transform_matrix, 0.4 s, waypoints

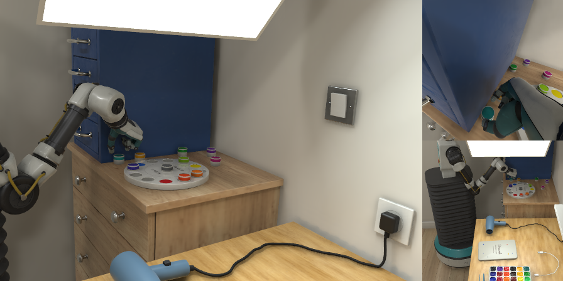R 504 -139 49, 6 49 -87, 99 -13 0, 24, tips 15 20 124, 15 74 126, 7 43 74, -10 40 66, -22 39 59. Base. Camera -275 -1099 377, 77 60 -23, 63 -78 5
matrix: 0.112 0.992 0.059 0.504 0.865 -0.127 0.485 -0.139 0.489 -0.004 -0.873 0.049; gripper: 0.024; thumb: 0.015 0.020 0.124; index: 0.015 0.074 0.126; middle: 0.007 0.043 0.074; ring: -0.010 0.040 0.066; little: -0.022 0.039 0.059
base: 0.000 0.000 0.000

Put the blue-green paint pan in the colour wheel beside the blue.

matrix: 0.096 0.994 0.051 0.506 0.868 -0.109 0.484 -0.135 0.487 -0.002 -0.874 0.047; little: -0.021 0.039 0.059
